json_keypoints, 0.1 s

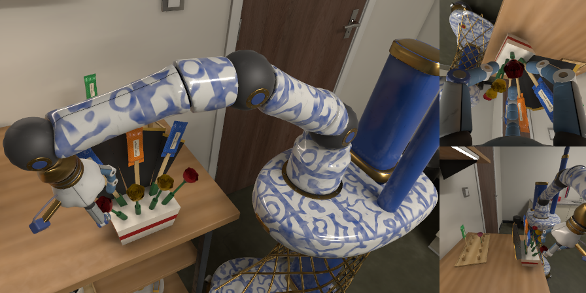R 584 -68 202, -34 -28 -90, 8 -96 27, 49, tips 0 -33 146, 28 16 146, -28 16 147. Base. Camera 663 442 762, -44 -65 -62, -87 47 12
{"arm": {"points": [625.0, -34.3, 309.5, 581.6, -34.2, 192.4, 587.1, -100.8, 210.8], "thumb": [0.0, -33.0, 146.5], "index": [28.4, 16.3, 146.4], "middle": [-28.0, 16.1, 146.9]}, "base": [0.0, 0.0, 0.000]}

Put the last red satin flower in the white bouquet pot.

{"arm": {"points": [620.2, 8.2, 327.7, 576.4, 11.3, 209.8, 582.5, -61.4, 229.9], "thumb": [0.0, -38.0, 146.5], "index": [32.8, 18.8, 146.4], "middle": [-33.0, 19.1, 146.9]}, "base": [0.2, 0.1, 0.000]}
